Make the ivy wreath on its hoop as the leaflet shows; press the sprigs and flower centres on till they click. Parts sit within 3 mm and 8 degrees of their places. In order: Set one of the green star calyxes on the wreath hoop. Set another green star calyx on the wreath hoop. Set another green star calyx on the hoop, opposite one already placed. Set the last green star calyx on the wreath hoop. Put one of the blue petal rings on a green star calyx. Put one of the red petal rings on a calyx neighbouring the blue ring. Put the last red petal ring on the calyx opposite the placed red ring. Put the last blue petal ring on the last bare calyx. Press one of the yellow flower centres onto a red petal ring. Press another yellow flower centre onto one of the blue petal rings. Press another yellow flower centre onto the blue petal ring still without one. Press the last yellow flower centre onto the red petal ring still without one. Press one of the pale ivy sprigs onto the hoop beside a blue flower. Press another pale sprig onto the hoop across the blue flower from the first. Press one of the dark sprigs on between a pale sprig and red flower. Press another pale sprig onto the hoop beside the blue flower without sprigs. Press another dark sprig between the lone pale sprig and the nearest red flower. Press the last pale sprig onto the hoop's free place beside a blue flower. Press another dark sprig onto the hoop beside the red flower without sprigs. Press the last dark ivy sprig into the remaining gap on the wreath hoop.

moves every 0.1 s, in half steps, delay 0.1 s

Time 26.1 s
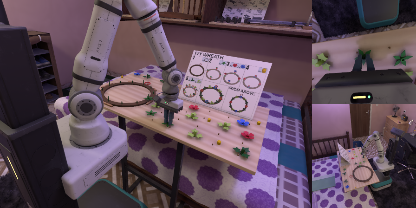C528 R517622430501600500420500560012e469487412

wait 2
R500482500
R500462500
R497446506
R493442515
R483450534
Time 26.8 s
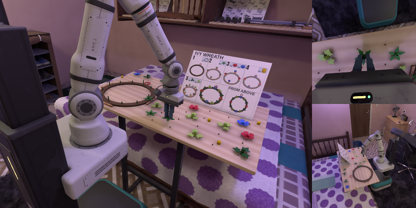C528 R517613431501600500420501560012e462485410

R471466551499502501500
R460484568
R448498576501502501500
R437504579
R430504580
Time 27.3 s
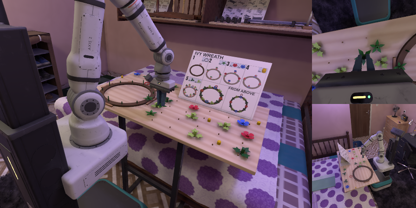C528 R506606447501600499421501562012e452483410

R423502576501502501500
R420504570
R416504563501502501500
R410504557
R403504550501502501500
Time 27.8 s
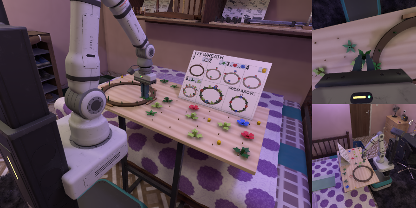C528 R485606466501600499422501563012e447482413

R401504544
R399504537
R398504530501502501500
R398504522
R399504515
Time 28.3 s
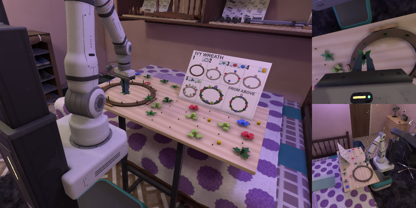C528 R458606477502600499423502564012e441482414

R409506508501502504500
R424508502
R446510500500502503500
R465512498
R480512500500502500500
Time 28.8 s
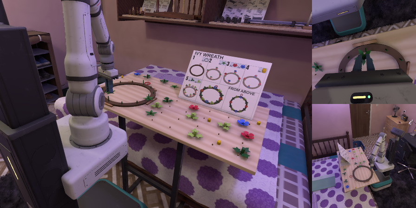C528 R438607478500600500424500565012e437482414

R492510500
R497506500
hold
hold
R500512500
R501520499
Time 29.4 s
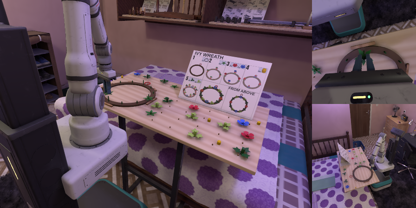C528 R436608478500600500425501566012e437482415

R501522499
R500520500
R500526500
R500530500
R501532501
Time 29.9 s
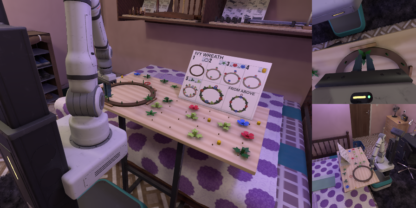C528 R436613477500600500425501566012e437483420

R500528500
R500522500
R500516500
R500510500
hold
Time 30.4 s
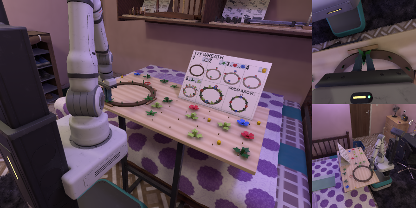C528 R436620478500600500425501566012e437485426

hold
R500504500500500500515
hold
hold
hold
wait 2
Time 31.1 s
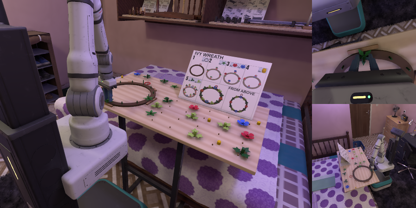C528 R436620478501600500425500566027e437485427

R500490500
R500464500
R503448497
R509450494500504500500
R523466492500510500500
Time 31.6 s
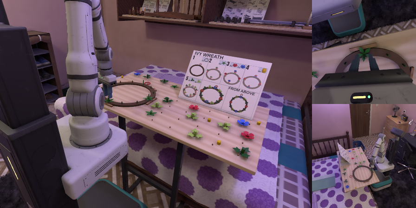C528 R436613477501600500425500566027e437483419

R541486485500514500500
R560500475499514501500
R574504470500514500500
R582504464500516500500
R588502461499516499500
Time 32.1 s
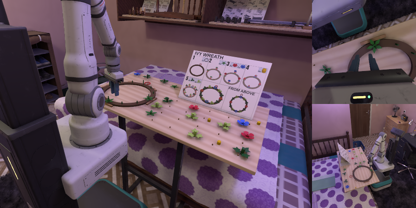C528 R449608472500600500433500574027e439482410

R591502461499514499500
R591504461500514497500
R592504460500514497500
R594504461499516499500
R589502463499516499500
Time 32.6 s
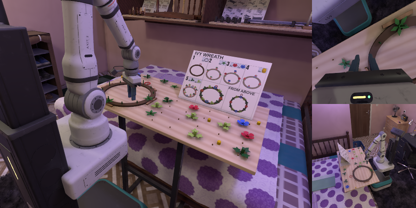C528 R473608462499600500444499583027e442481408

R582502467499514499500
R570508471499514499500
R554518478499514499500
R537522486500514497500
R520522492500510497500
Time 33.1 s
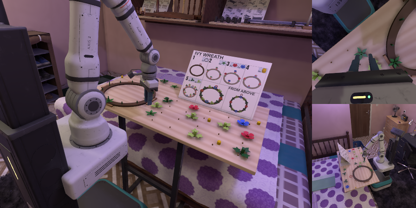C528 R493609453499600500456499590027e449482411

R510518496
R503512500
hold
R500504500
hold
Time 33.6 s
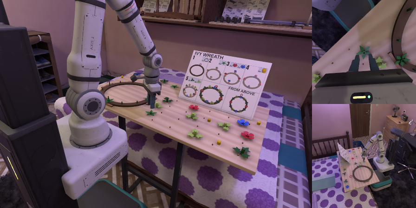C528 R496613452500600500460500592027e452483413

hold
hold
R500518500
R500534500
R501540501
R501538501500502500500
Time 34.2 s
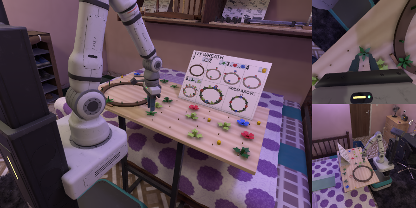C528 R496617452500600500460500592027e455484415

R500530500
R500518500500500500500
R500508500
hold
hold
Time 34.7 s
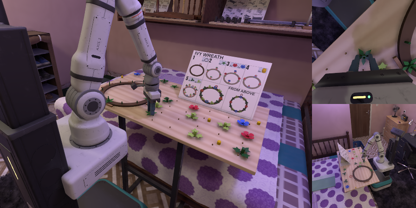C528 R496622452500600500461500592027e460486420

R500502500500500500480
hold
hold
hold
hold
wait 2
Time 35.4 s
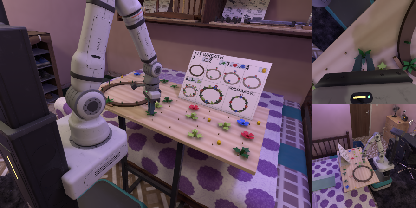C528 R496622452500600500461500592013e460486420

hold
R500484500
R499462501
R493446504500498500500
R489442511500496500500
R477450525500492500500
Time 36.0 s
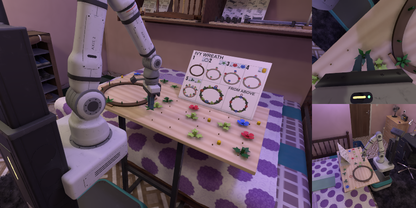C528 R495613453500600500460500592013e453483415

R464466541500490500500
R450484558499490501500
R441498569500490503500
R437504573501488501500
R434504576501488501500
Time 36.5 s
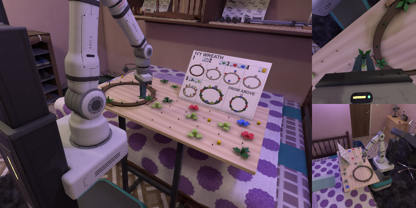C528 R483606467500600499452501588013e446482413

R430502577501490501500
R431504579501490501500
R433504577501488501500
R433504577501488501500
R431502579501490501500
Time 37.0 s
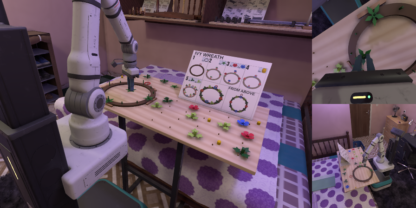C528 R464606488501600499443501582013e445484422

R431502579501490501500
R431504579501490501500
R431504579501490501500
R431504579501488501500
R434504579500488500500
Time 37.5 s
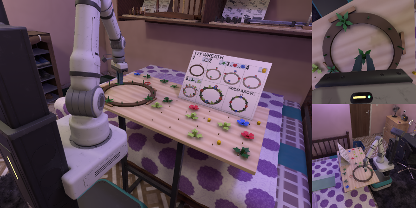C528 R446606509500600500435500576013e441488436

R434502579500490500500
R436502574501490501500
R443506565501490501500
R451508553501490501500
R466510539501490501500
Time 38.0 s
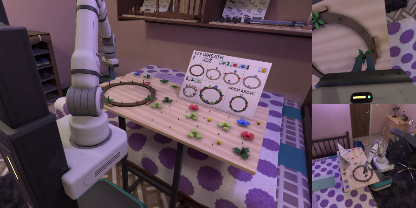C528 R429607528501600500428501569013e434495451

R477510525500492500500
R489510514500494500500
R494508506
R499504501
hold
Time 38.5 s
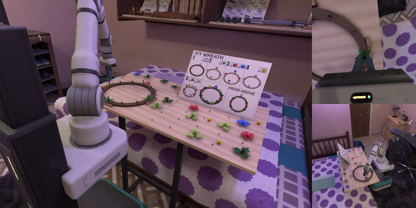C528 R424608533500600500424500565013e432498456

hold
R500512500
R500522500
R500524500
R500522500
R500526500
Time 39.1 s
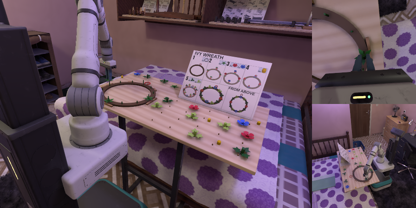C528 R424612533500600500424500565013e432499458

R500530500
R500530500
R500528500
R500522500
R500516500
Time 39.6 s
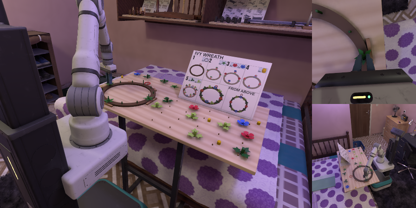C528 R424619533500600500424500565013e431502461

hold
hold
R500504500500500500514
hold
hold
hold
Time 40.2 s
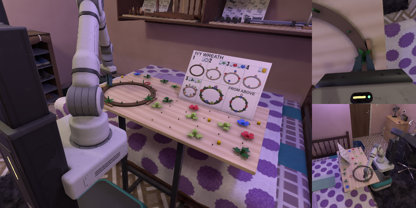C528 R424620533500600500424500565014e431503462

hold
hold
R500502500
R500488500
R500472500
R507458499500506500500
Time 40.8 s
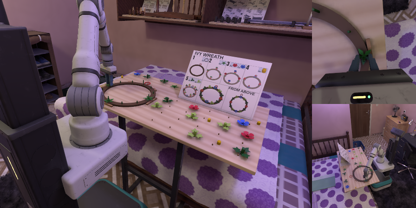C528 R424619533500600500424500565027e431502461

R518454502500512500500
R540462503500518500500
R559474506500524500500
R581490508500526500500
R596498509500526500500
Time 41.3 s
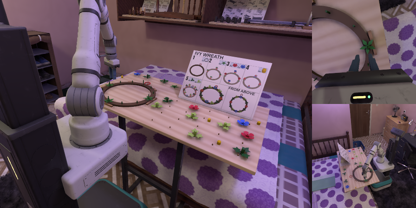C528 R432609534500600500433500574027e435499457

R606502508500526500500
R610502509500526500500
R610504509500526500500
R610502512500528500500
R610502509499526499500
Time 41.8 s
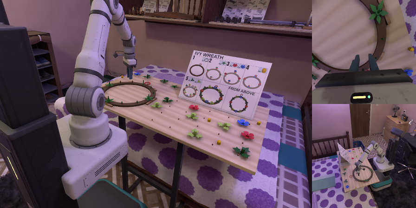C528 R461608537499600500453500588027e448501459

R610502509500526497500
R610502509501526499500
R610502509500526500500
R612502511500526500500
R610502512500526497500
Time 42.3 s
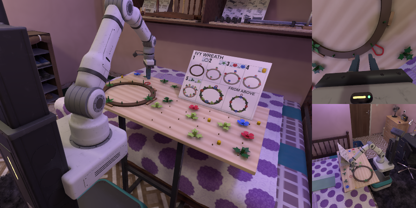C528 R491608539499600500477500597027e462507463

R610502509500526497500
R607502509500526500500
R602502509500526500500
R592504508501526499500
R571512506501528499500
